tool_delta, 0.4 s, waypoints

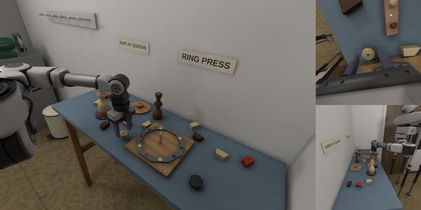R -132 453 513, 0 100 0, 61 0 79, 54. Base. Camera 498, 2 52 85, 100 -5 0

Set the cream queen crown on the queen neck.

R501501517 B500500500
